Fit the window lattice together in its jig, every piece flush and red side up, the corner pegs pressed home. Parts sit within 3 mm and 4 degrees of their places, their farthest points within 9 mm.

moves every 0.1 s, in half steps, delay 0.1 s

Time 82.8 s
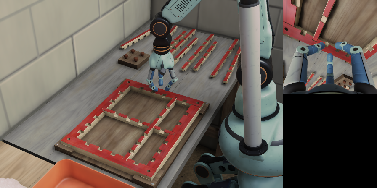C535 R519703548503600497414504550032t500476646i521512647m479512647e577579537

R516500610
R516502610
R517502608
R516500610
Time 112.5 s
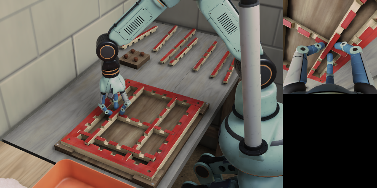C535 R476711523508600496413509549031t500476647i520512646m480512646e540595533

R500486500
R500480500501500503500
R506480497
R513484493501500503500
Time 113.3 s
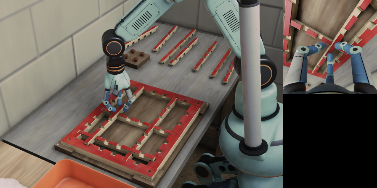C535 R480706521505600497413506549031t500476647i520512646m480512646e546591532

R500502500
hold
hold
R500514500
R499526502502500501500
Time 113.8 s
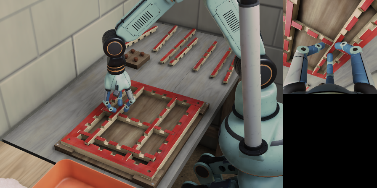C535 R480707521505600497413506549031t500477647i520512646m480512646e546591532

R499524502
R500516500
R500516500
R500518500
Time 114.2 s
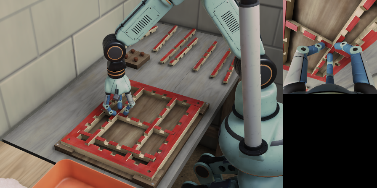C535 R480711521505600498413505549030t500477647i520511646m480512646e544592532

Ri501501501
Ri501502502m499502502
hold
Ri502503502
Ri502503502m499502502
R500506500
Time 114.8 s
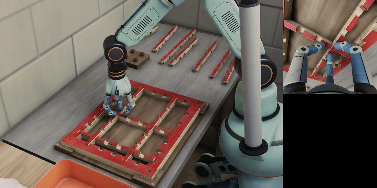C535 R480711521504600498413504549030t500477647i520511645m480511646e544593532

R498496499500500500500i502503503
R495492493m498502502
R493490484m499501501
R485494473i499499499m500500499
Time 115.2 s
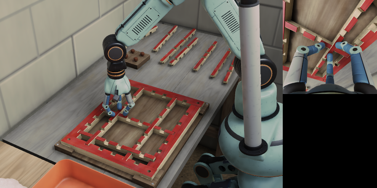C535 R479710520504600498413504549033t500477647i522513648m479513648e544592532

R479498463m501499499
R475500454
R472500448
R469500444498500499500
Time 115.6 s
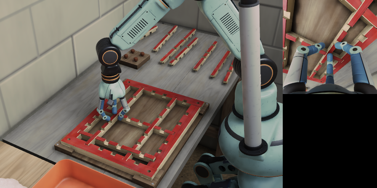C535 R475710513504600498413504549032t500477647i521512647m479512647e541594529

R469500444
R473500450
R478500458
R482500467
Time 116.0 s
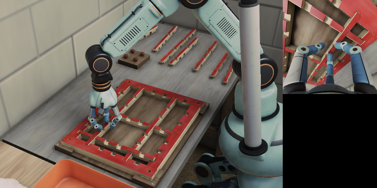C535 R469710501505600498413505549032t500476647i521512647m479512647e536599523

R487502474
R492508486
R497516496
R500518500
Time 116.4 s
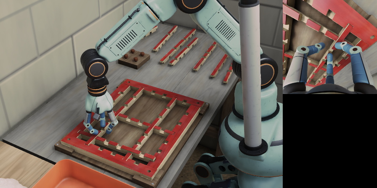C535 R466710496505600498413505549032t500477647i521512647m479512647e533601521

R502518501
R502518501
Rm500501501
hold
Rm500502501
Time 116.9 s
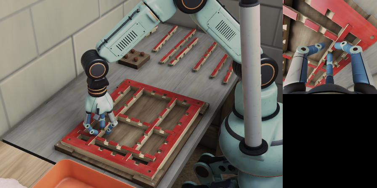C535 R465711496503600498413504549031t500476647i520511646m479511646e533601521

hold
R502506501i501502502m500503502
R502496501500500500500i501503502
R503494506
R507494516
R512496523i500499499m500499499
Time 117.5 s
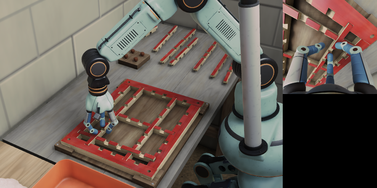C535 R466710497503600498413504549033t500476647i521513647m479513648e534601521

R516498529
R522500535
R524500539501500498500
R525500541
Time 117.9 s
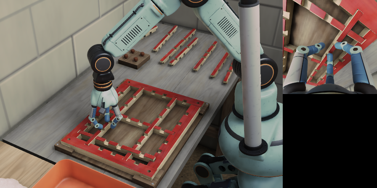C535 R470710503503600498413504549032t500476647i521512647m480512647e536598524

R522500542
R521500537
R519500531499500497500
R515500527
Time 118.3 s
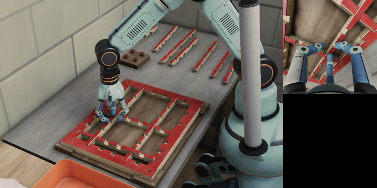C535 R475710512504600498413504549032t500476647i521512646m480512647e540595528

R512502520
R506510510
R503518504
R499518502
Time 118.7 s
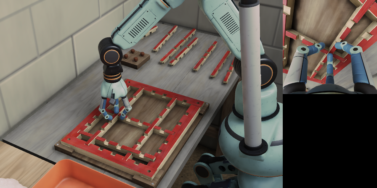C535 R477711515505600497413505549032t500476647i521512646m480512647e541594530

R502522501
hold
R503520499i499502502
Rm499502502
Ri499503503m499502503
R503518499i499503503m499503503
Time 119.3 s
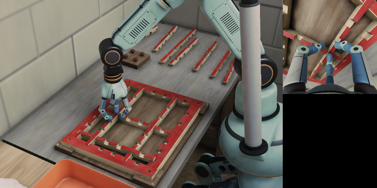C535 R477711515503600498413504549031t500476647i521510645m479510645e541594530

R503508499501500498500i499504503
R501496498
R503474495498498499500m499503502
R505454487498492499500
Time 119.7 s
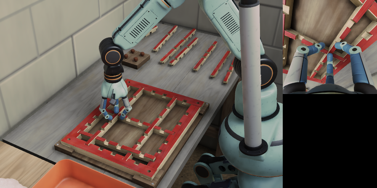C535 R477711515503600498413504549032t500476647i520512648m479512647e542594530

R513458477500480500500i500499499m500499499
R516478468500468500500i500498498
R519492462500462500500
R517496461500460500500m500499499
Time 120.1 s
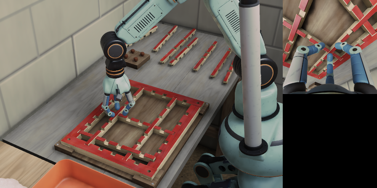C535 R479703511503600498407504536032t500476647i520513647m479512647e547591529

R519498462500462500500
R519500462500462500500
R519500462500462500500
R519500462498462499500
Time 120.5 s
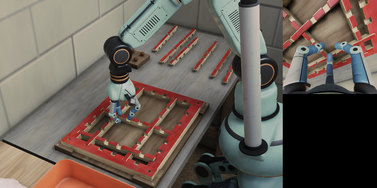C535 R484703501503600500400503504031t500477647i520512646m479512646e548590526

R519500462499462497500
R519500462501462498500
R519500462500462500500
R519500462500462500500
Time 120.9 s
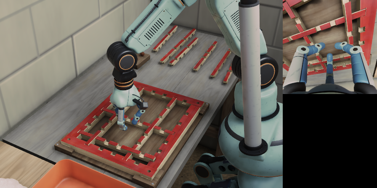C535 R488703493504600501403504475031t500477647i520512646m479512646e549589523

R519500462500462500500
R518500464498464499500
R518500464498464499500
R519500462500462500500
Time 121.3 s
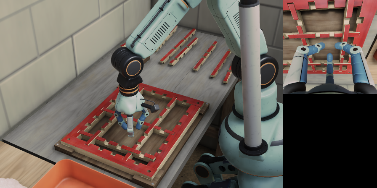C535 R492703485504600502414504449031t500477647i520512646m479512646e550589520

R519500462500462500500
R519500462500462500500
R519502462500462500500
R519504462498462499500
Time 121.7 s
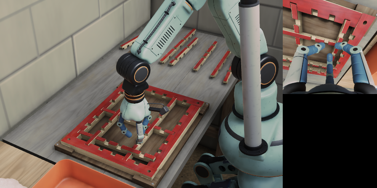C535 R496703477503600503432505427031t500477647i520512646m479512646e551589517

R516512468498466499500
R514518476500474500500
R507518488500486500500
R502514497
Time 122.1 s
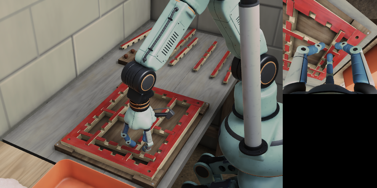C535 R499705471503600503450505413031t500477647i520512646m479512646e550590514

R500508500
R500504500500500500500
hold
hold
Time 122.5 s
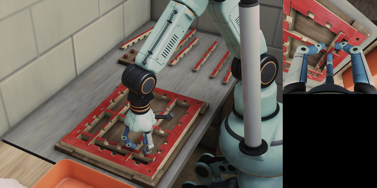C535 R499707471503600503451504413031t500477647i520512646m479512646e549590513

hold
R501508503
R501516503503500499500
R502518501
R500518500
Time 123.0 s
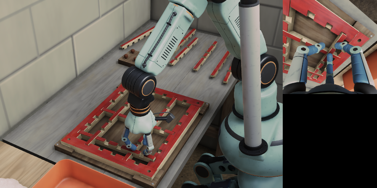C535 R499709471503600504451505413031t500477647i520511646m479512646e548591512

R502522501
R501526503i501501502m500501501
R501526503i501502503
Ri501503504
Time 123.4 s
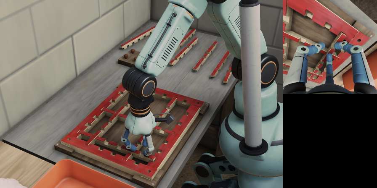C535 R499710471503600503451504413030t500476647i520510644m479510645e548591512

Rm500503502
R503526504i501504505m500503503
R503524504m500504503
R503518504i502505505
R503512506
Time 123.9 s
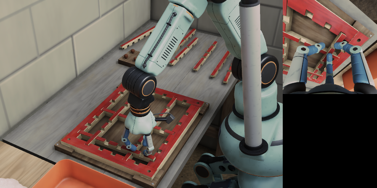C535 R499709471503600503451504413030t500476647i520510645m479510646e548591512

R503510506i503505504m500504502
R503510506
R503512506
R503514506i504502503m500501500
